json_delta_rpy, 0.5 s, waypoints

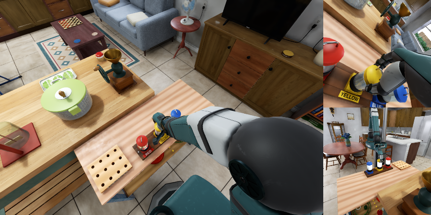R 179 473 137, 6 1 -100, 20 98 2, 48, tips 15 16 125, 24 79 125, 6 79 124. Base. Head 50 57. Camera -16 227 805, 35 42 -84, 77 -64 0

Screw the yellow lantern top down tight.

{"arm": {"position": {"x": 2.4, "y": -2.0, "z": -0.7}, "rotation": {"roll": 8.7, "pitch": 36.0, "yaw": -39.4}, "grip": 0.37, "thumb": {"thumb_x": 0.2, "thumb_y": 0.9, "thumb_z": -0.3}, "index": {"index_x": 0.1, "index_y": -1.1, "index_z": -0.1}, "middle": {"middle_x": -0.1, "middle_y": -1.0, "middle_z": 0.5}}, "base": {"forward": 0.1, "left": 0.0, "turn_left": 0.0}}
